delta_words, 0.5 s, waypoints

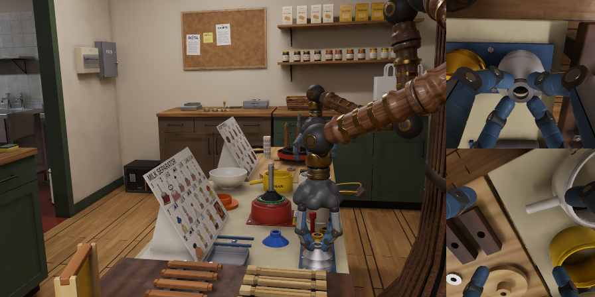R 408 417 1918, 1 100 0, -99 1 -15, 148, tips 0 -84 179, 84 0 179, 0 84 179, -83 0 179. L 242 476 1093, 0 100 0, 56 -1 -83, 30, tips 0 25 178, 25 0 179, 0 -25 178, -25 0 178. Base. Camera 1337, -1 19 98, 100 3 0

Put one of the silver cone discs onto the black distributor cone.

R right 0 tipaway 0 open 1t500500500i500500500m500500500r500500500 L left 4 up 64 away 18 close 15t500497499i494500497m500506497r505500498 B500500500
